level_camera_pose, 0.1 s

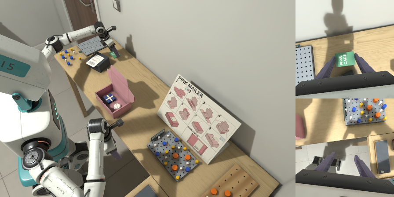R -158 995 455, 16 99 7, 39 0 -92, 80. L -247 1058 1261, 25 95 18, 60 0 -80, 79. Base. Camera 1125, 0 79 62, 100 0 0
R460749364516599507539500408080 L438764565525595518560500420079 B500500500

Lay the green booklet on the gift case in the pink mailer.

L438758565525595518560500420076
